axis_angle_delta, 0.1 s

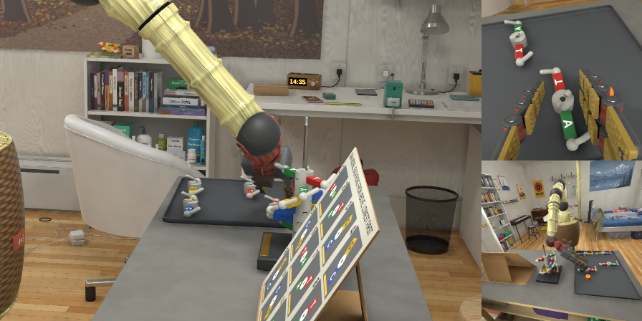R 687 222 67, 13 80 -58, 99 -16 -1, 45. Camera 696 -1428 527, -5 97 -24, 100 6 3

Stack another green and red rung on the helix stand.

position: 0.1 0.4 -2.0; rotation: -0.02 -0.63 -0.77 0.6
